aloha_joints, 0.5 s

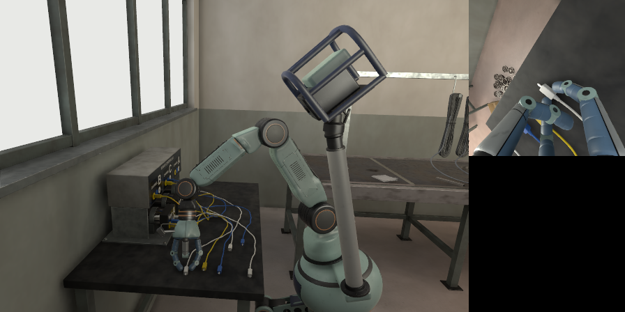R joints -16 14 103 27 49 81, 444 228 19, -5 41 -91, 11 -90 -41, 29, tips 0 29 103, 16 9 146, -17 9 146. Torso joints 45. Base. Camera 253 1047 599, 5 -97 -24, -100 -6 3
[-0.282, 0.236, 1.801, 0.475, 0.863, 1.406, 0.20, 0.000, 0.029, 0.103, 0.016, 0.009, 0.146, -0.017, 0.009, 0.146, 0.045, 0.000, 0.000, 0.000]

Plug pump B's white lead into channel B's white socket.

[-0.282, 0.235, 1.802, 0.476, 0.863, 1.406, 0.04, 0.000, 0.028, 0.103, 0.003, 0.002, 0.144, -0.004, 0.002, 0.144, 0.045, 0.000, 0.000, 0.000]
